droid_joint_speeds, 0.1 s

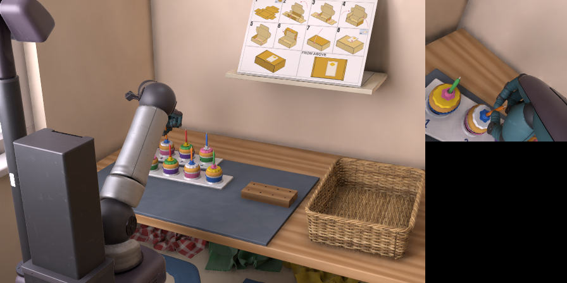R joints -7 49 37 61 -58 47 51, 717 271 92, 6 1 -100, 100 6 7, 0, tips 18 37 106, 19 53 107, 6 44 65, -10 41 58, -22 41 53. Torso joints 521. Camera -892 -821 830, 81 46 -37, 49 -87 -2

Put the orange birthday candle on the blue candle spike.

[-0.01, 0.00, -0.02, 0.03, -0.02, -0.03, 0.04, 0.99, 0.000, 0.000, 0.000, 0.000, 0.000, 0.000, 0.000, 0.000, 0.000, 0.000, 0.000, 0.000, 0.000, 0.000, 0.000, 0.000]
